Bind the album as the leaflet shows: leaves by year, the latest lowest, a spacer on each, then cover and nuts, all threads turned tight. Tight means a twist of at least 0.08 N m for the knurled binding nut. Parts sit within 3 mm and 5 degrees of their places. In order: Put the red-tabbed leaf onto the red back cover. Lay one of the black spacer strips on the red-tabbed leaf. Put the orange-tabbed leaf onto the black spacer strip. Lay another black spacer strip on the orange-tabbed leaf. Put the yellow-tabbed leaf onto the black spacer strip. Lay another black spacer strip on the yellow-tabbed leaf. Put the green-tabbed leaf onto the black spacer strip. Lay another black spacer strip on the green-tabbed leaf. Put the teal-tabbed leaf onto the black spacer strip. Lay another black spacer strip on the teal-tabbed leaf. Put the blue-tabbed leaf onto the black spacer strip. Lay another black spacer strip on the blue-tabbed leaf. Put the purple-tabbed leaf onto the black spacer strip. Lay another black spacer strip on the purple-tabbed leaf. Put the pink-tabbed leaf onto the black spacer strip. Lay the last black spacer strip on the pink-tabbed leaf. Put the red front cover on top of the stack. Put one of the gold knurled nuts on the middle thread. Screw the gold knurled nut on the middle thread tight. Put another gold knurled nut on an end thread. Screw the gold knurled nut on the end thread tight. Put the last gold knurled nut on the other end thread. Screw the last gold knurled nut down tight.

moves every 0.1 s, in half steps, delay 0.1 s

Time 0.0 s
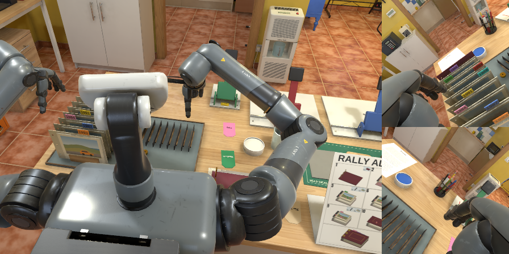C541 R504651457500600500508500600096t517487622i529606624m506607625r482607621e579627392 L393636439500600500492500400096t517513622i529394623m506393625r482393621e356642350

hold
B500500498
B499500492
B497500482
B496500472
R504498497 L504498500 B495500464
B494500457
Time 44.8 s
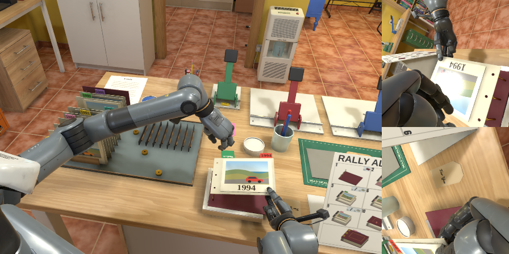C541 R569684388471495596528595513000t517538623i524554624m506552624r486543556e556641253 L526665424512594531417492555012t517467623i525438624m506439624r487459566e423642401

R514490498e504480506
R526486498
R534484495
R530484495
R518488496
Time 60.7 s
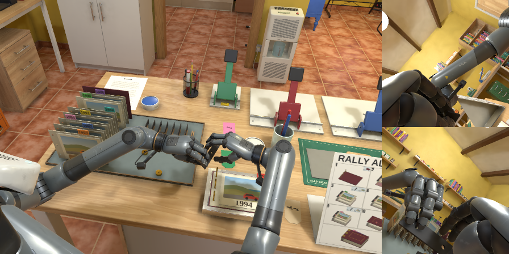C541 R525674420432567530443426535035t517521623i526573624m506573624r487541566e539670320 L513673410580560495444577531000t517460622i524446624m506448624r486458556e387686386

Rt500503500i500498500m500498500
Rt500505500i500496500m500496500
Rm500496500
Rt500504500i500496500m500496500
Rt500504500i500496500m500496500
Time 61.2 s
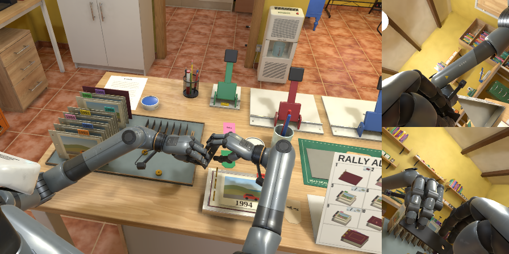C541 R525674420432567530443426535028t517525623i526569624m506569624r487541566e540670320 L513673410580560495444577531000t517460622i524446624m506448624r486458556e387686386

Ri500496500m500496500
Rt500504500i500496500m500496500
Rt499500500i500501500m500500501
Rt500504499i500499500m500499500
Rt501508498i500497499m500497498r500500497
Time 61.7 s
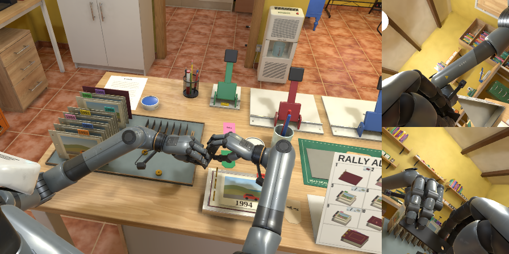C541 R525674420432567530443426535022t517527624i525566625m506566625r487541566e540670320 L513673410580560495444577531000t517460622i524446624m506448624r486458556e387686386

Rt501509498i500496499m500496498
Rt501509498i500495499m500495498r500500497
Rr500500497
Rr500500497
Rr500500497
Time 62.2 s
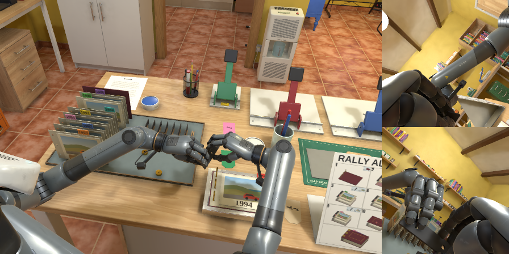C541 R525674420432567530443426535020t517529623i525565625m506565624r487541563e540670320 L513673410580560495444577531000t517460622i524446624m506448624r486458556e387686386

Lt502478491i499512495m500512494
Rr500501497 Lt501492497i500504498m500504498
Lt500501500i500499500m500499500
Lt500501500i500499500
Rr500501498 Lt500501500i500498500m500498500
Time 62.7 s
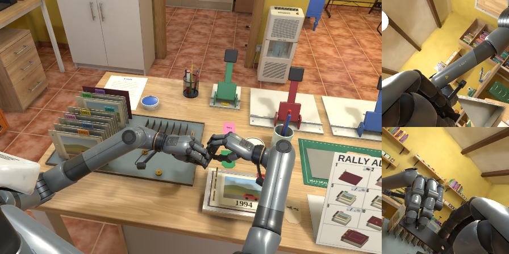C541 R525674420432567530443426535020t517529624i525565625m506565624r487541558e540670320 L513673410580560495444577531000t517461623i524445624m506447625r486458556e387686386

Lt500502500i500498500m500498500
Lt500505500i500495500m500493500r500501502
Lt500506500r500501505
Lt500504500r500501505
Lr500501506
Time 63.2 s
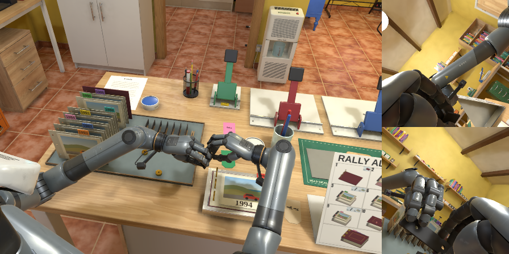C541 R525674420432567530443426535020t517529624i525565625m506565624r486542556e540670320 L513673410580560495444577531012t517467623i525439624m506439625r487459560e387686386

Lt500500501r500501505
Lr500501504
hold
Lr500500501
Lr500500501
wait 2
L489490503500498504500
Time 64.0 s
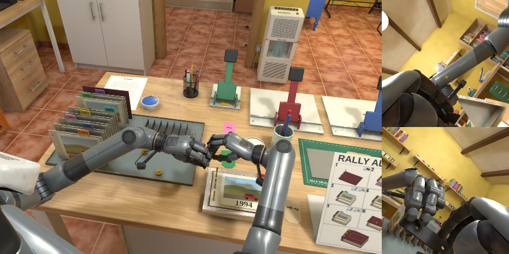C541 R525674420432567530443426535020t517529624i525565625m506565624r486542556e540670320 L513673410580560495444577531013t517468624i525439624m506439625r487460567e387686386

L478480511499498511500
L477472522501498521500
L484470530502496530500
R501502498498498495500 L494474533501496537500
R503504495497494487500 L502478535501496537500
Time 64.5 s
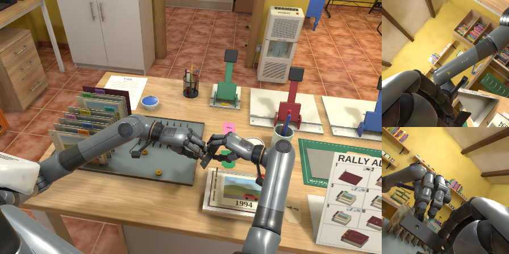C541 R525674420432567530443426535020t517529624i525565625m506565624r486542556e540670320 L509668414570571496433567530013t517468624i525439624m506439625r487460567e385678393

R502506492496490478500 L505480534501496537500
R501508489492488471500 L505482534501494537500
R502508487492488467500 L507484535503494538500
R502510487491486466500 L509486534503496538500
R504512488491486466500 L512486533501496537500
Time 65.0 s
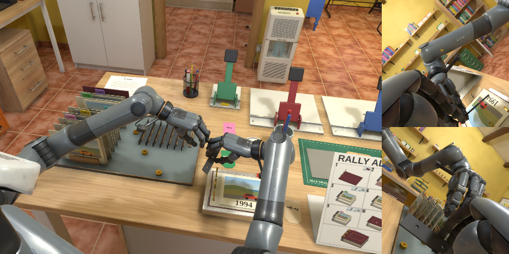C541 R526677418446581521426442532020t517529624i525565625m506565624r486542556e541665321 L509663423542591499413540528013t517468624i525439624m506439625r487460567e394661402

R504512488493486465500 L514486534501496537500
R502514487493486465500 L514488534503496538500
R500514487491486466500 L514488530502494535500
R500516487491486466500 L510490523501496528500
R502520487492488467500 L505492516502498519500
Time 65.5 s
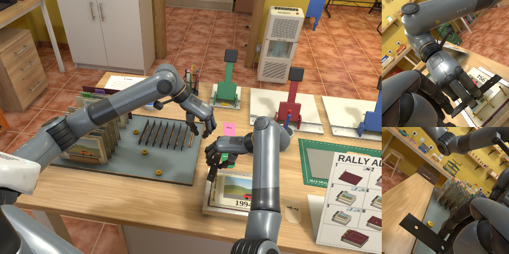C541 R527681414473596509407471525020t517529624i525565625m506565624r486542556e542659324 L512661432509600499404509525013t517468624i525439624m506439625r487460567e411643405

R502526487492488467500
R499528488493488470500
R497524492495492479500 L500500500502500501500
R499518497498496490500
R501510498
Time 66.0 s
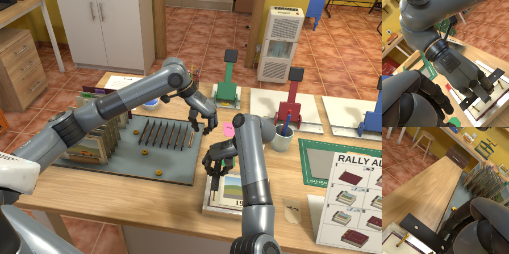C541 R529688411499600501401499516020t517529624i525565625m506565624r486542556e542657325 L512660434500600500403500524013t517468624i525439624m506439625r487460567e417639403

hold
hold
hold
R500502500501500503500
R500508500502500505500
R501514498502500505500
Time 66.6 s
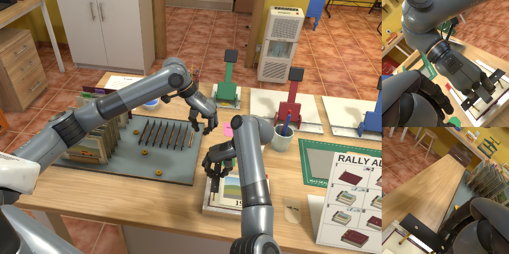C541 R529689410500600501401500515020t517529624i525565625m506565624r486542556e542658325 L513660434500600500403500524013t517468624i525439624m506439625r487460567e417638403

R499514497504500506500
R498512499504500506500
R500510500
R500510500
R500510500
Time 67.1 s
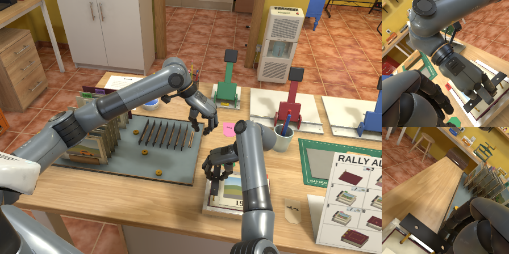C541 R529693410495600503401494515020t517529624i525565625m506565624r486542556e542660323 L513660434500600500403500524013t517468624i525439624m506439625r487460567e417639403

R500508500
R498506499
R498504499
hold
hold
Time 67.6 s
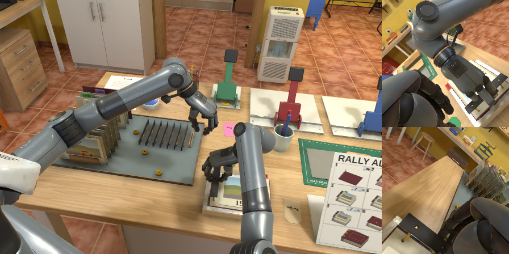C541 R528695410495600503401495515020t517529624i525565625m506565624r486542556e542661323 L513660434500600500403500524013t517468624i525439624m506439625r487460567e417639403

R500496500
R501492498
R501484498
R500480500e506486501
R500484500
R500490500
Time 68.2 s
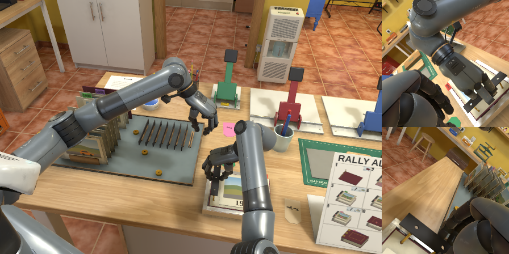C541 R529692410495600503401494515020t517529624i525565625m506565624r486542556e542660323 L513660434500600500403500524013t517468624i525439624m506439625r487460567e417639403

hold
R500498500
hold
hold
R500504500502500501500
R501508498504502502500
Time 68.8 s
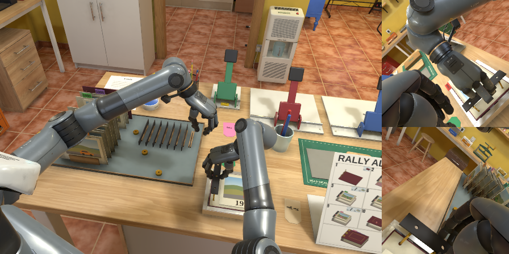C541 R529691410495600503401494515020t517529624i525565625m506565624r486542556e543659323 L513660434500600500403500524013t517468624i525439624m506439625r487460567e417639403

R501510498
R501508498
R500508500
R500508500
R500510500
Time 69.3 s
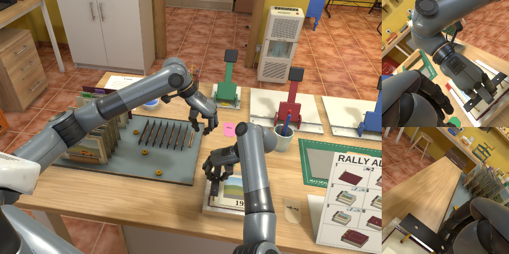C541 R529693410494600505401494516020t517529624i525565625m506565624r486542556e543660322 L513660434500600500403500524013t517468624i525439624m506439625r487460567e417639403

R500508500
hold
R500502500
hold
hold
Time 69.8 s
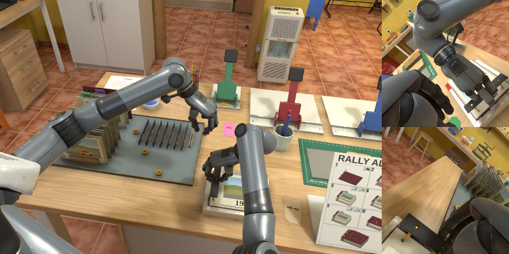C541 R529695410494600505401494516020t517529624i525565625m506565624r486542556e543661322 L513660434500600500403500524013t517468624i525439624m506439625r487460567e417639403

R500510500 L487500498501494498500
R498520499 L471500496500488496500e452512514
R498528499 L443500498499480493500
R498536499 L421498496499472493500
R500532500 L410498496499466493500
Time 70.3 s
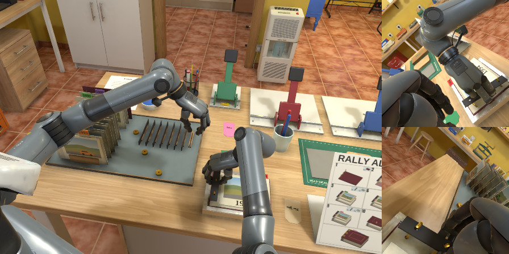C541 R529699410494600505401494516015t517532623i525564624m506563624r486542556e542663322 L504660434503600501401503513013t517468624i525439624m506439625r487460567e407641406

R500522500503500499500t501503500 L407498497499466493500
R501512498t500496501i500502501m500501501r500499503 L408496500499466493500
Rt499494501i500504501m500503501 L409496503499464493500
Rt499493501i500504501m500504501r500500502 L409496507498464495500
R500500500t499495500i500504500m500504500r500500501 L407496511498464495500
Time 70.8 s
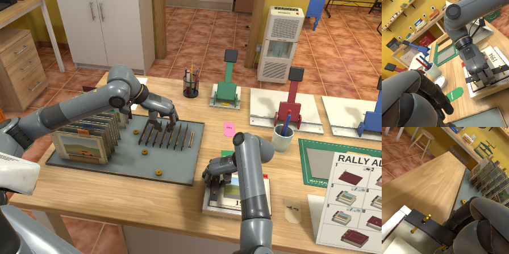C541 R529704410494600506401494516015t517532623i525564625m506563624r487541559e542665321 L479659433509600503403509479013t517468624i525439624m506439625r487460567e376647404

R500494500t500496500i500503500m500504500 L410494514497464496500e408480464
R500484500497502501500t500494500i501506500m500506500r500500502 L410492517499464497500e415472461
R505468498496508503500t500493501i501506500m500506501r500499505 L411490520500466500500
R512458495495516506500t500494501r500499505 L411490524497464501500
R515458492493524510500m500503500r500499505 L414490528497464501500
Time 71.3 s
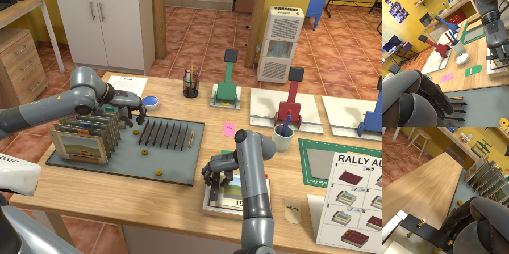C541 R530699410493600504402493520031t517524623i526571625m506571624r487541562e542664321 L454657437510599506415512449013t517468624i525439624m506439625r487460567e352642394

R519464489490530511500t500498500i500501500 L417492527499464502500
R522472489489532512500r500500502 L415494526498464504500
R519478489489532512500e516496472 L412494522498464504500
R521482490490534511500 L412498518499462502500e458454442
R522484489490534511500 L415502512499462502500e465502455
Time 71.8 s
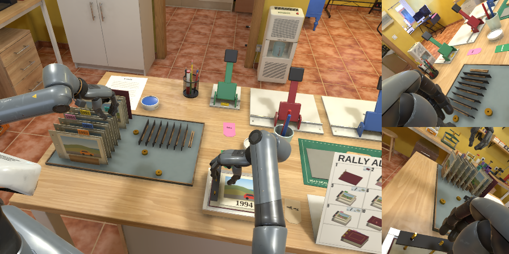C541 R534690407483599498413486548035t517521624i526573625m506573624r487540566e547663315 L432654444506600508437510423013t517468624i525439624m506439625r487460567e337629380

R519488489489532512500 L416508506497464501500e474546468
R518490491489532512500 L419510501497464501500e474564471
R521490490489532512500 L418516494497462501500e478570468
R522490489490532511500 L418522485496464503500e482566466
R520492488490532511500 L421530482496464503500
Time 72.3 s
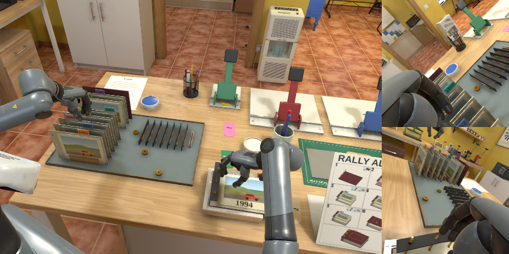C541 R540687404471596496434483573035t517521624i526573625m506573624r487540566e550664307 L410657444504600507466508406013t517468624i525439624m506439625r487460567e329640370

R520494488489532512500 L430538484497468501500
R522494489489532512500 L452536489499478502500
R520496488489532512500 L474532493499488502500
R520494488490532511500 L490518497499494502500
R522496489490534511500
